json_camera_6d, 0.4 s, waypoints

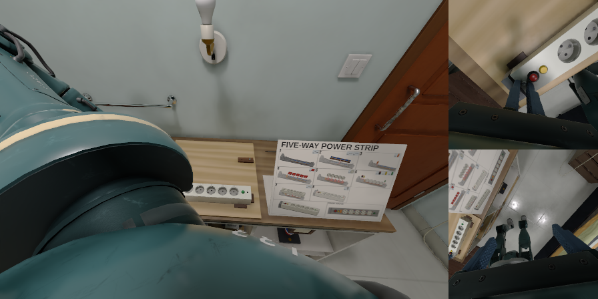R 381 114 118, 0 71 70, 68 52 -52, 110. L -244 148 599, 0 71 70, 58 57 -58, 14. Base. Head 47 45. Camera 601, 0 -71 -70
{"right": {"position": [0.381, 0.114, 0.118], "rotation": [0.734, -0.477, 0.484, 0.679, 0.516, -0.523], "gripper": 0.110}, "left": {"position": [-0.244, 0.148, 0.599], "rotation": [0.816, -0.410, 0.407, 0.578, 0.573, -0.581], "gripper": 0.014}, "base": [0.000, 0.000, 0.000], "head": [0.824, 0.778]}

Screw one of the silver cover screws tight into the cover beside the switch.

{"right": {"position": [0.381, 0.113, 0.118], "rotation": [0.734, -0.477, 0.484, 0.679, 0.515, -0.523], "gripper": 0.110}, "left": {"position": [-0.246, 0.146, 0.602], "rotation": [0.998, -0.049, 0.043, 0.065, 0.699, -0.712], "gripper": 0.000}, "base": [0.000, 0.000, 0.000], "head": [0.824, 0.778]}
